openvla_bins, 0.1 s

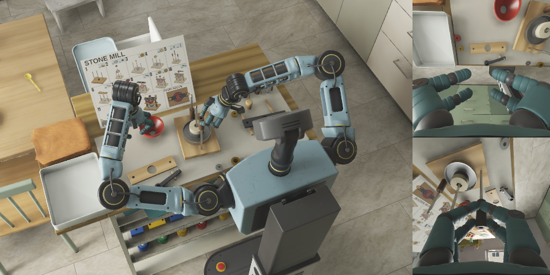R 2 -62 1743, -46 48 74, -1 84 -55, 0, tips 19 -10 128, 19 5 127, -19 16 130, -19 -16 130. L -244 -15 1625, 0 55 84, 92 -32 21, 28, tips 19 23 110, 19 -22 109, -19 -22 109, -19 22 109. Base. Camera 1649, 1 -55 -83

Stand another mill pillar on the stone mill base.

128 133 135 128 128 128 0 128 128 128 128 128 128 128 128 128 128 128 128 128 128 128 128 128 128 66 128 128 128 128 128 128 128 128 128 128 128 128 128 128 128
